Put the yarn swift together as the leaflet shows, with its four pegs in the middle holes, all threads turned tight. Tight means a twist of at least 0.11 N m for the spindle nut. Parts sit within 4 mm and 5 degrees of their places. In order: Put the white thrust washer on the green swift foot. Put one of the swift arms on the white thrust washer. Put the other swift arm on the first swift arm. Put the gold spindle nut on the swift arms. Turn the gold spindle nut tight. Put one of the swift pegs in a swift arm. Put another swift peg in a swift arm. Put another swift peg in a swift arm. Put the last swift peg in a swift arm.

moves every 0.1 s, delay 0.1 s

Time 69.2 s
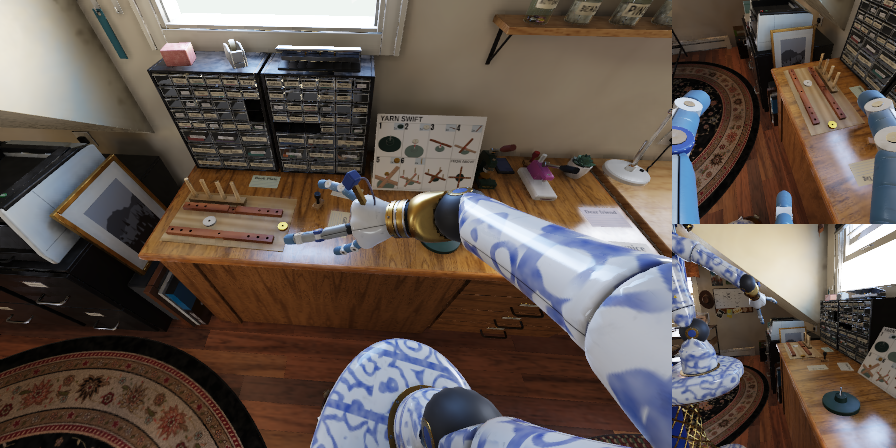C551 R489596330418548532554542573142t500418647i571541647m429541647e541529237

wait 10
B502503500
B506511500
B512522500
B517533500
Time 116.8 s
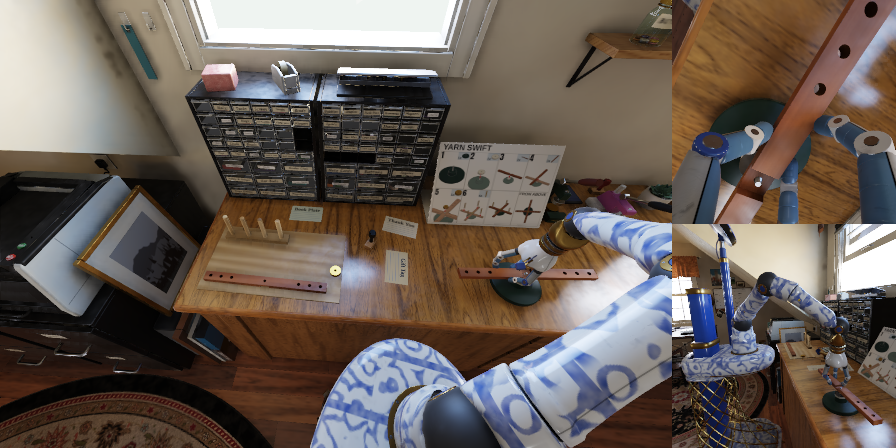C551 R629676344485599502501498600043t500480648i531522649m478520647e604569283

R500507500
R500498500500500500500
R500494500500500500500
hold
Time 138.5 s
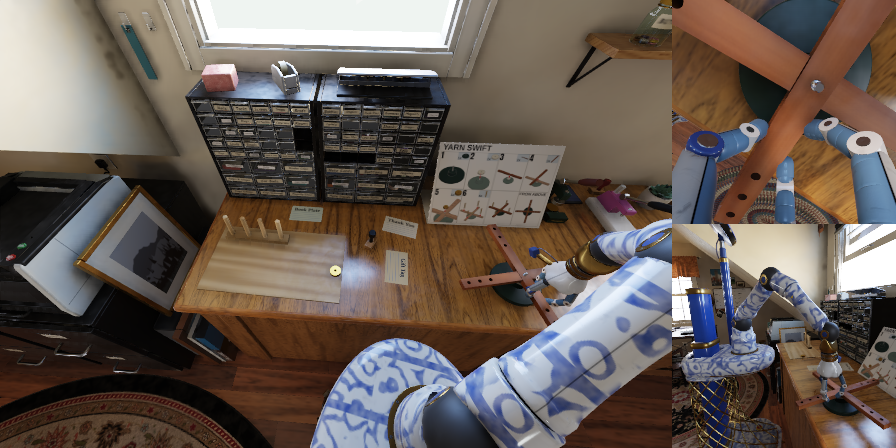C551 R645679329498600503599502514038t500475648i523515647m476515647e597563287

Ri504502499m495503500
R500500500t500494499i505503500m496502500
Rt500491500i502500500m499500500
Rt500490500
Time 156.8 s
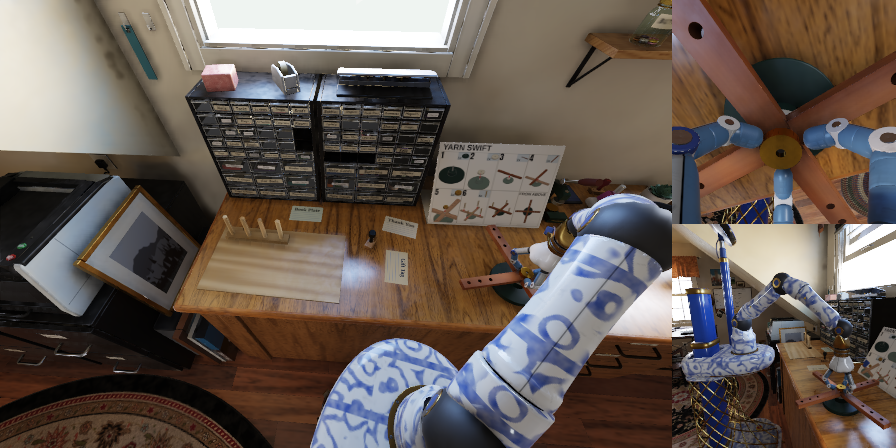C551 R642678343500600500565500424041t500471632i524514632m475514631e591567300

R500499500500445499500
R500500500500445499500
R500500500500445499500i501500500e513503486
R500500500500445499500
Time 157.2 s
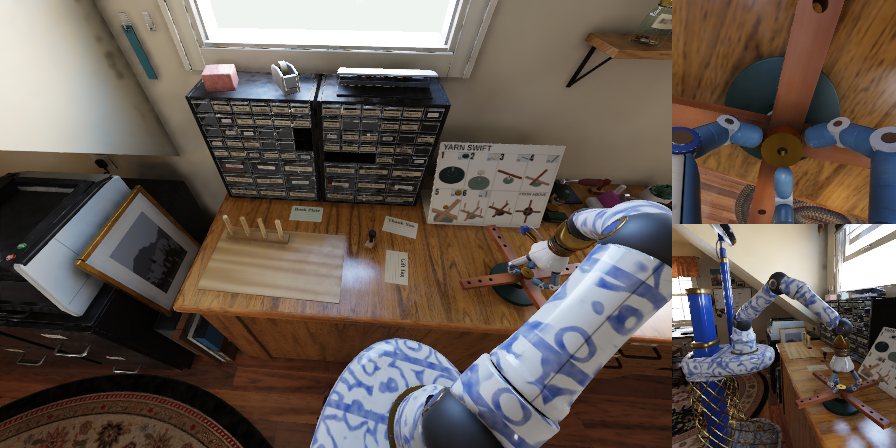C551 R642677343500600500599500485042t500470632i525515632m475514632e595567296

R500499500500446499500
R499499500500445499500
R500500500500445499500
R500500500500445499500
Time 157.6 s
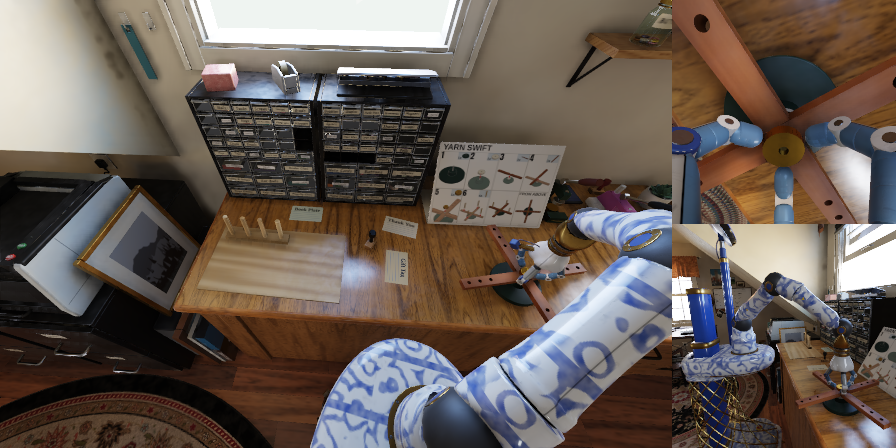C551 R642677343500600500573500569043t500470632i526514632m475515632e600569290

R500500500500445499500
R499500500500445499500
R500500500500445499500e512508488
R500500500500445499500
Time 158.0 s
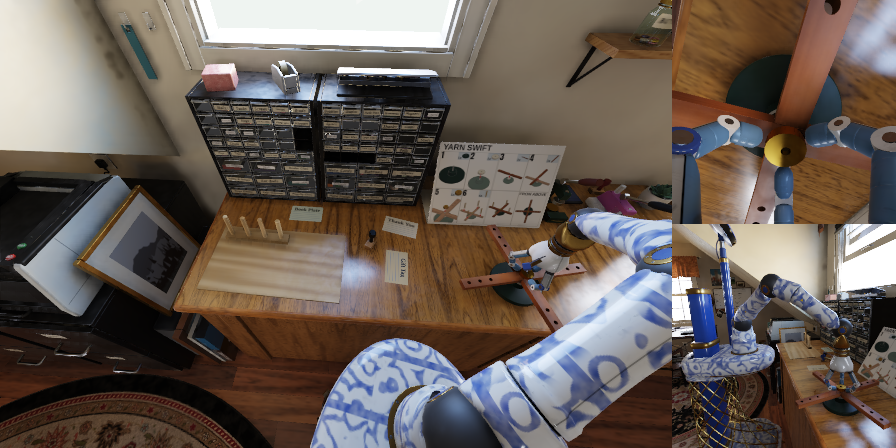C551 R642677343500600500500500600043t500470632i526514632m475514632e604571286

R500499500500445499500
R499499500500445498500
R500500500500445498500
R500500500500444499500
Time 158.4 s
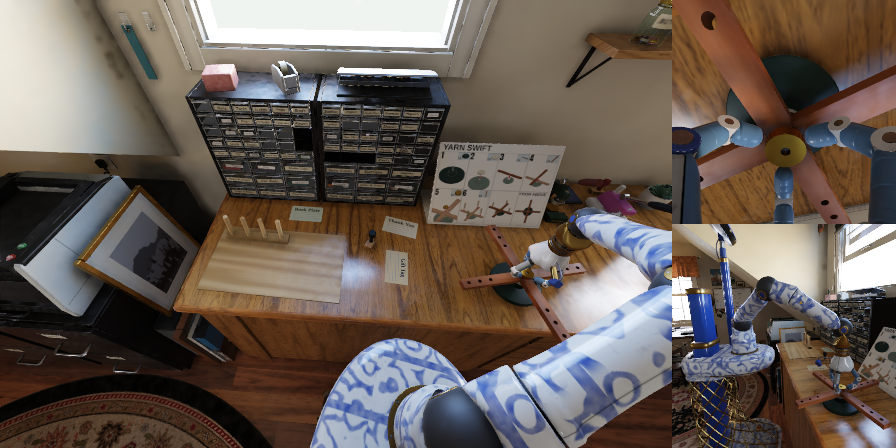C551 R642677343500600500428500570043t500470632i526514632m475515632e608574281

R500500500500445499500e510511489
R500499500500445499500
R500500499500445499500
R500500500501449499500
